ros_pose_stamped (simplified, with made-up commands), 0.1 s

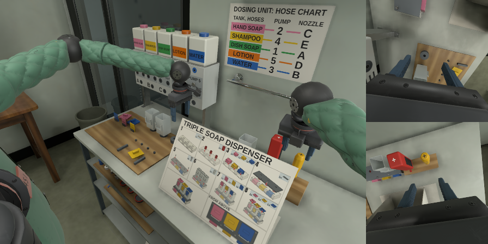R 766 -370 260, 33 1 -94, 1 -100 -1, 57. L 778 134 187, 0 0 -100, -100 -1 0, 79. Base. Camera 163 -458 669, 62 58 -52, 68 -73 0
right_pose: {position: {x: 0.7662, y: -0.3695, z: 0.2595}, orientation: {x: -0.986, y: -0.002, z: -0.169, w: 0.005}}
right_gripper: {position: 0.0573}
left_pose: {position: {x: 0.7775, y: 0.1341, z: 0.1871}, orientation: {x: 0.709, y: -0.705, z: 0.003, w: 0.000}}
left_gripper: {position: 0.0792}
base: {forward: 0.0000, left: 0.0000, turn_left: 0.000}

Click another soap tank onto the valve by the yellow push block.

right_pose: {position: {x: 0.7662, y: -0.3701, z: 0.2591}, orientation: {x: -0.986, y: -0.002, z: -0.169, w: 0.005}}
left_pose: {position: {x: 0.7779, y: 0.1990, z: 0.1853}, orientation: {x: 0.709, y: -0.705, z: -0.001, w: -0.002}}
left_gripper: {position: 0.0812}
base: {forward: 0.0000, left: 0.0001, turn_left: 0.000}
